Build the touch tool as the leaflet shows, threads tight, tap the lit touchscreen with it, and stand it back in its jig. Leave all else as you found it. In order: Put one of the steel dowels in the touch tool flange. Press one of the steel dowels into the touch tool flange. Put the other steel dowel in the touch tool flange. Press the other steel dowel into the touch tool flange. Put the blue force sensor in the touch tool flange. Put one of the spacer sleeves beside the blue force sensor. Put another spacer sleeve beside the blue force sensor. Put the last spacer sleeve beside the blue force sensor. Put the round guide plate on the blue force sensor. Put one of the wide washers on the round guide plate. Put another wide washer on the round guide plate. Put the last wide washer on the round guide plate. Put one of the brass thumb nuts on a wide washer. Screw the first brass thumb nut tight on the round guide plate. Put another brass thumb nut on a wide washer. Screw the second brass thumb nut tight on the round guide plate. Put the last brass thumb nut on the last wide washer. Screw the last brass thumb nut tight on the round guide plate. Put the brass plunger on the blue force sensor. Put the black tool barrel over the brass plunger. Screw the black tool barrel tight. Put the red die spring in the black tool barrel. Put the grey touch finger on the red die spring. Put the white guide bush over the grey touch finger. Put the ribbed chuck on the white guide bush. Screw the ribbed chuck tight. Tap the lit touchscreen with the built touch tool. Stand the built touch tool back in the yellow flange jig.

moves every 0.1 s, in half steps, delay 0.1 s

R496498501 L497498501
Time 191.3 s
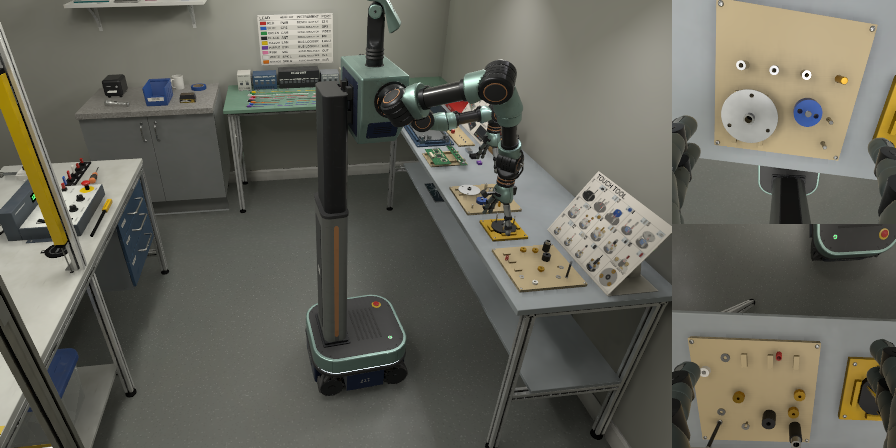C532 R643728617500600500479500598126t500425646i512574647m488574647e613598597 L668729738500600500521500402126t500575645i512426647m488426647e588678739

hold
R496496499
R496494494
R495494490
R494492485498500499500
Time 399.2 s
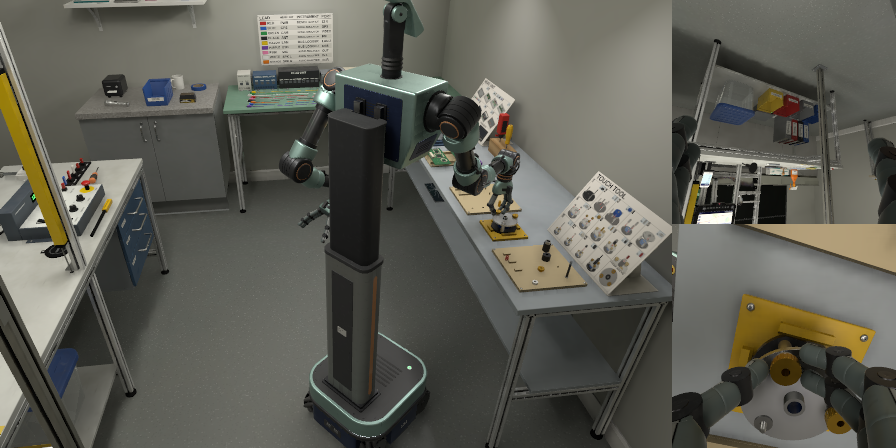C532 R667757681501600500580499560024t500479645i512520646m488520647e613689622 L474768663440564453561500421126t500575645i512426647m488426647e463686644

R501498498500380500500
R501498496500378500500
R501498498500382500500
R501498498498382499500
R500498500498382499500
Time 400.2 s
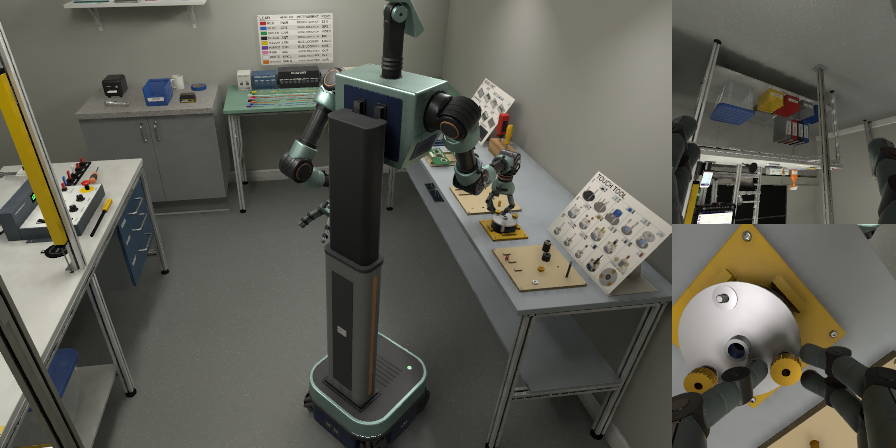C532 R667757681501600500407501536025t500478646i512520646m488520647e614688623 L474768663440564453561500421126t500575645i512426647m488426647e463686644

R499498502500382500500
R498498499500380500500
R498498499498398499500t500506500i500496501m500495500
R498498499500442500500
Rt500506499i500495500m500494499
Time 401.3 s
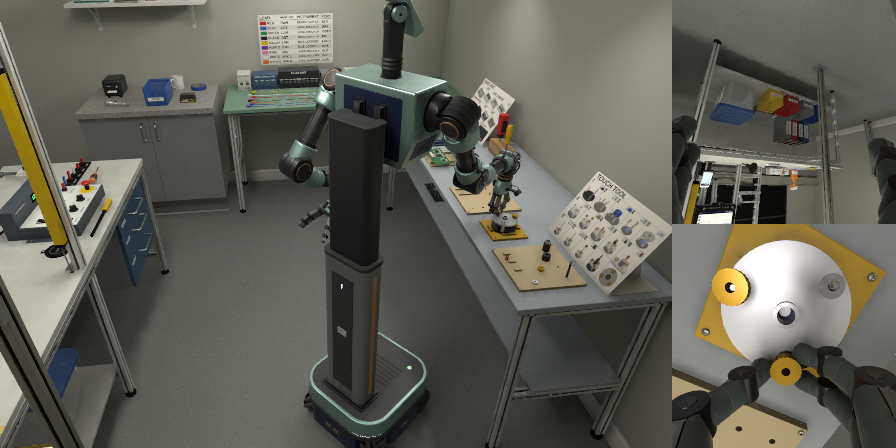C532 R667757682500600500420500441013t500484646i512514647m488514646e614688623 L474768663440564453561500421126t500575645i512426647m488426647e463686644

R499496497500560500500i500488495m500489496
R499496496500600500500
R499496496503616499500
R499496497503618499500
R497496497500618500500
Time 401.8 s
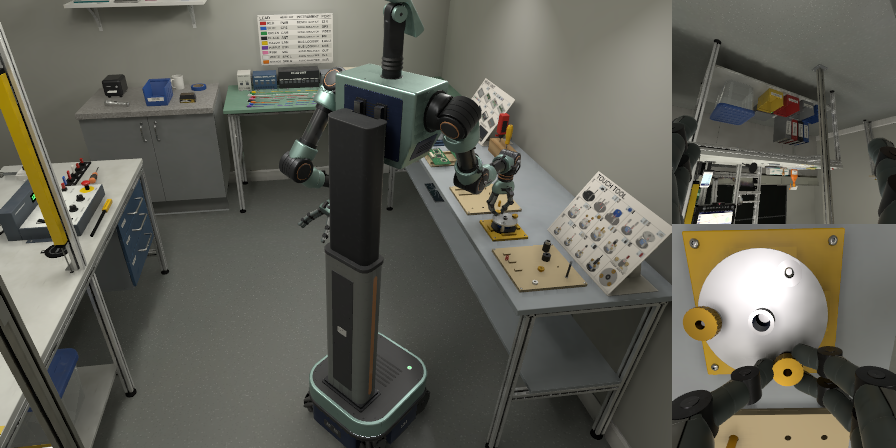C532 R668757681501600500400501506011t500486645i512514646m488514646e614688622 L474768663440564453561500421126t500575645i512426647m488426647e463686644

R497496497500620500500
R497496497500618500500
R496496499502620501500
R498496499502620501500
R498496499501620498500
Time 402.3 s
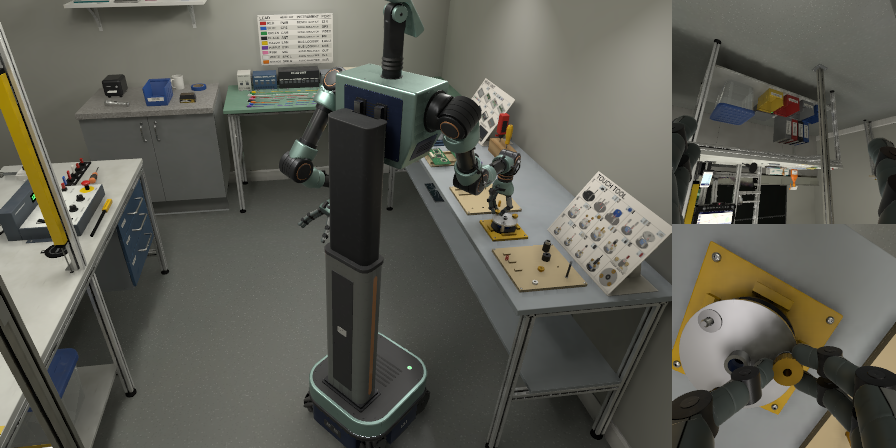C532 R667757681500600500457500590011t500486645i512514646m488514646e614688622 L475768663440564453561500421126t500575645i512426647m488426647e463686644

R498496499501620498500
R497498501502618501500
R497498501502622501500
R497496501500618500500
R497496501500620500500
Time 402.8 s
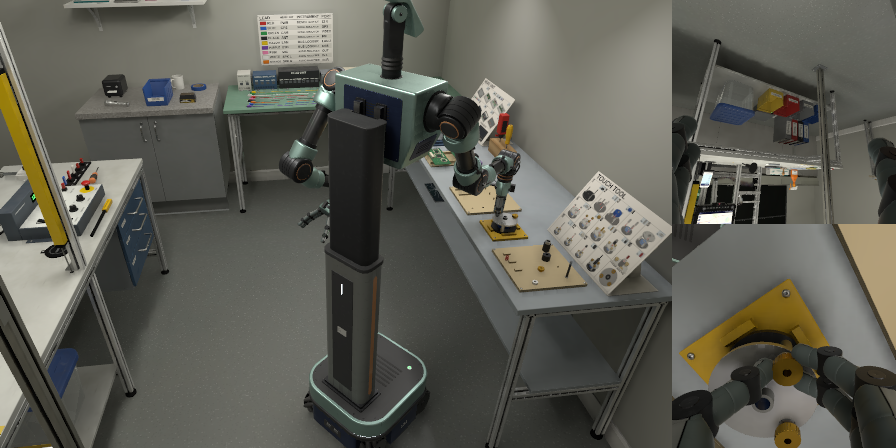C532 R667757681500600500559500581011t500485645i512514646m488514646e614688622 L474768663440564453561500421126t500575645i512426647m488426647e463686644

R499498502501618498500
R499496502501620498500
R499496502503620499500
R500496500502622501500
R500496500502620501500
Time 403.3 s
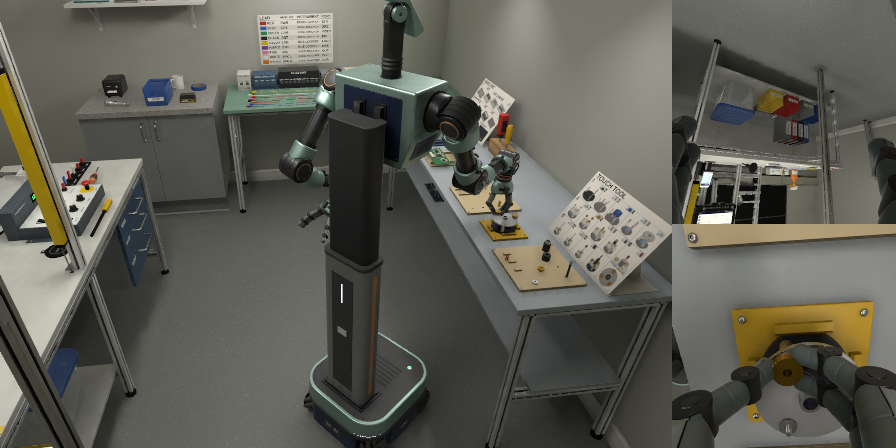C532 R666757681501600500599499489011t500486645i512514646m488514646e614688623 L474768663440564453561500421126t500575645i512426647m488426647e463686644

R502498501500620500500
R500498500501620498500
R500496500501618498500
R501496498500620500500
R501496498502618501500t500511495i500492497m500492497
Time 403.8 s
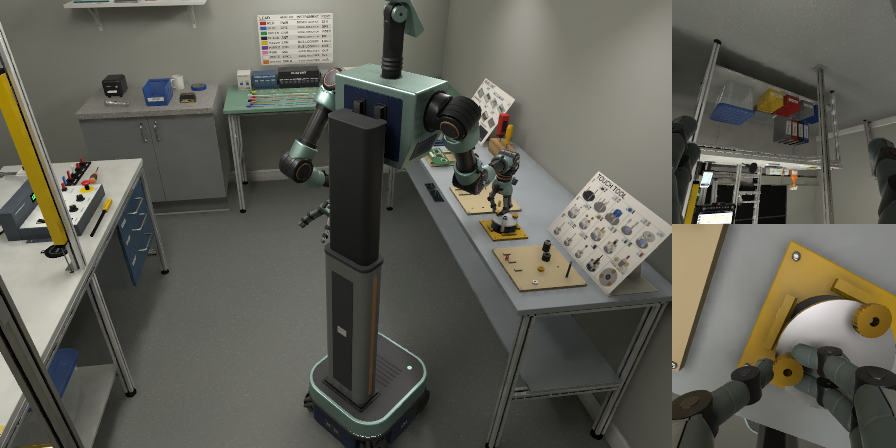C532 R667757682501600500539500408011t500486645i512514646m488514646e614688623 L474768663440564453561500421126t500575645i512426647m488426647e463686644

R501496498500620500500t500503499i500497499m500498499
R501498498500612500500t500499500i500501500m500501500
R499498497500574500500t500498500i500502500m500502500
R499498497500530500500t500497500i500503500m500503500
Rt500495500i500504500m500504500
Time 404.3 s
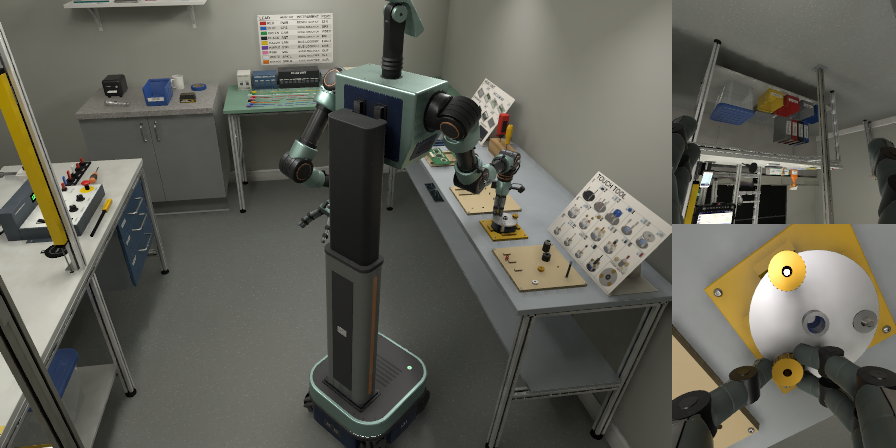C532 R667757682500600500456500410016t500483646i512516647m488516647e615688623 L474768663440564453561500421126t500575645i512426647m488426647e463686644

Rt500495500i500505500
Rt500497500i500503500
R497498497500474500500
R497498497500430500500
R496498499500396500500
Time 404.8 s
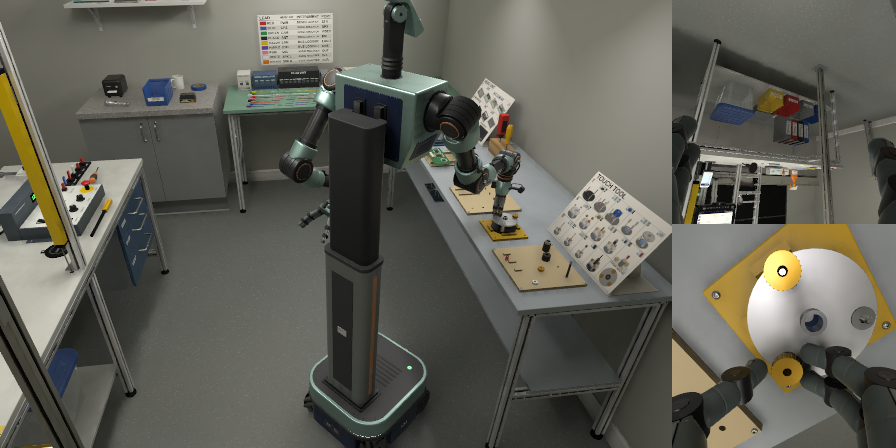C532 R667757682500600500467500406025t500478646i512520647m488520647e614688623 L474768663440564453561500421126t500575645i512426647m488426647e463686644

R498498499500380500500
R498498499500382500500
R499498497500382500500
R497498497500382500500
R498498495500380500500
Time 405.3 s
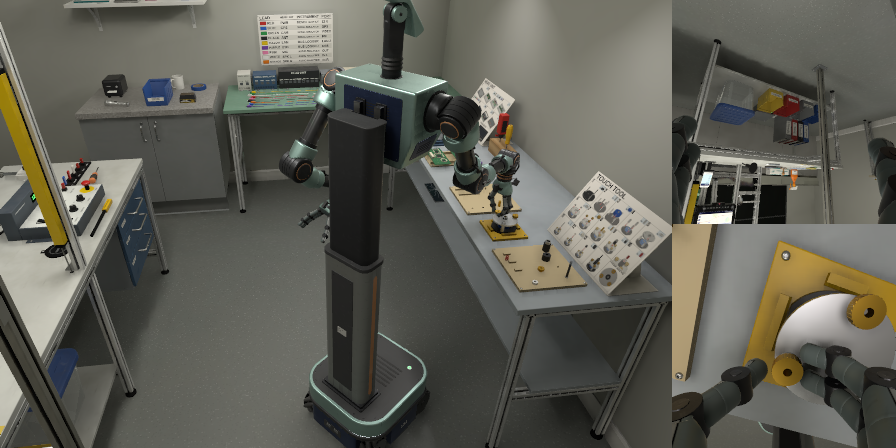C532 R667757682500600500565499424025t500478646i512520647m488520647e614688623 L474768663440564453561500421126t500575645i512426647m488426647e463686644

R497498497500380500500
R499498496500380500500
R499498496500380500500
R499498496500382500500
R499498497500380500500
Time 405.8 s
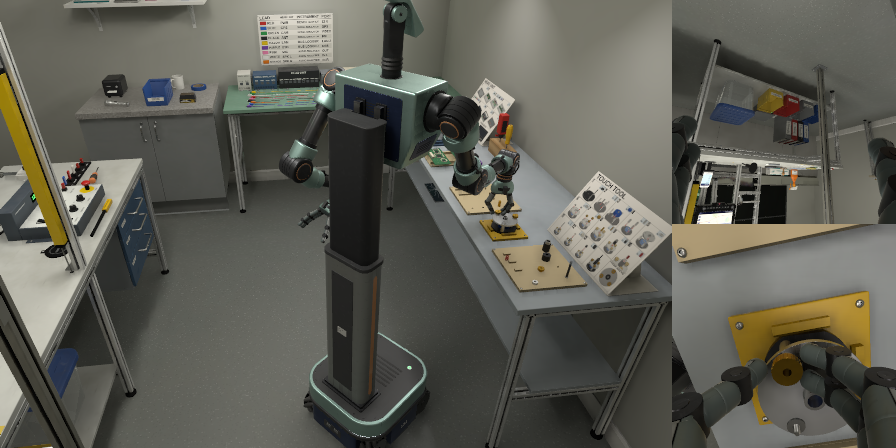C532 R667757681501600500598499520024t500478646i512520647m488520647e614688622 L474768663440564453561500421126t500575645i512426647m488426647e463686644

R501498498500382500500
R501498498498378499500
R501498498498380499500
R501498498500382500500
R501498496500380500500
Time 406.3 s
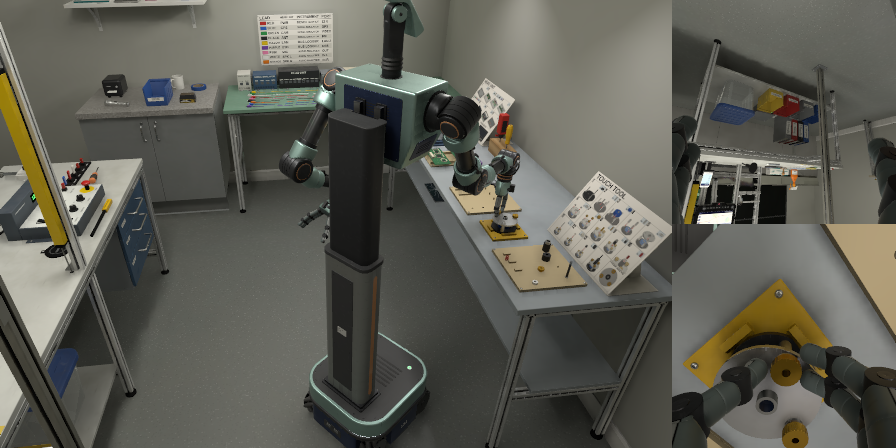C532 R667757681501600500531500595024t500478646i512520647m488520647e614688622 L474768663440564453561500421126t500575645i512426647m488426647e463686644

R501498498500378500500
R501498498498378499500
R500498500498380499500
R500498500500380500500
R500498500500380500500
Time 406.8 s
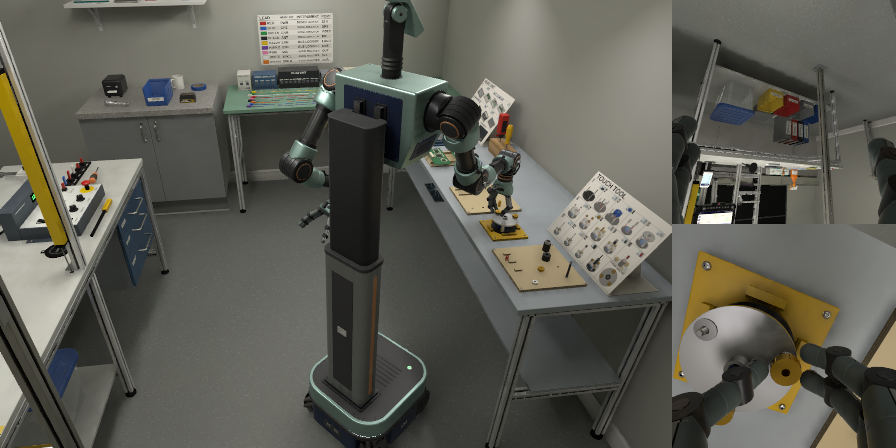C532 R667757681501600500431501573024t500479646i512520647m488520647e614688623 L474768663440564453561500421126t500575645i512426647m488426647e463686644

R501498498500380500500
R500498500500382500500
R500498500498382499500
R497498501498378499500
R497498501500394500500t500505500i500495500m500495500
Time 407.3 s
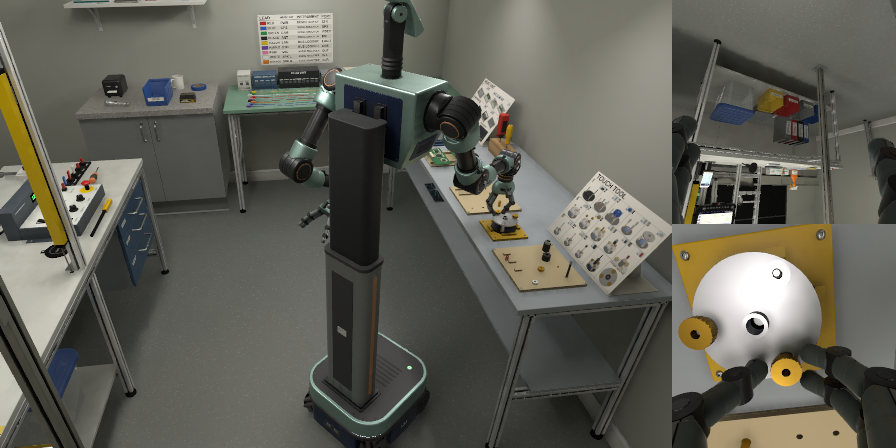C532 R668757681501600500403501475024t500479646i512520647m488520647e614688623 L474768663440564453561500421126t500575645i512426647m488426647e463686644

R498498499500436500500
Rt500505500i500495500m500495500
Ri500495500m500495500
Rt500500499i500495500m500499500
Rt500505498i500497499m500497499
Rt500512496i500493497m500492497
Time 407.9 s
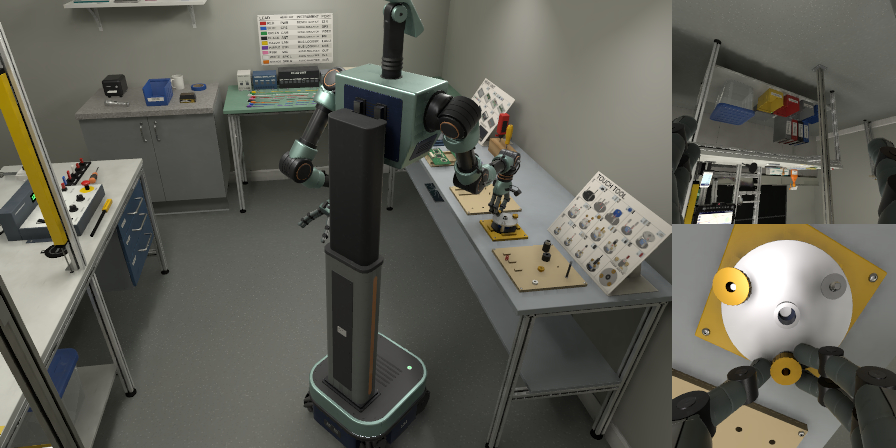C532 R667757682501600500420500440016t500482646i512515647m488515647e614688623 L474768663440564453561500421126t500575645i512426647m488426647e463686644

Rt500518493i500489495m500488495
R501498498500514500500
R499498497500556500500t500517493i500488495m500488496
R499498496502596501500t500516493i500488495
R499498496502616501500m500489496
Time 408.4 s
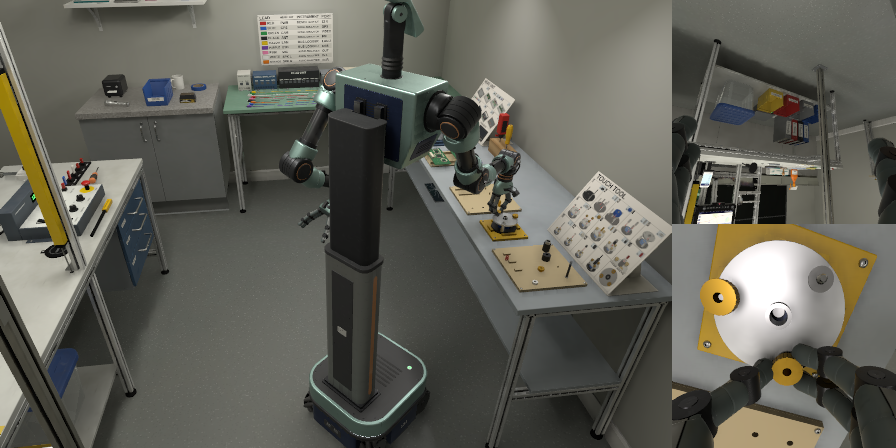C532 R668757681500600500402500482011t500485645i512514646m488513646e615688623 L474768663440564453561500421126t500575645i512426647m488426647e463686644

R498498495500622500500i500488495
R497498497500622500500
R497498497500618500500
R497498497501620498500
R496498499501620498500
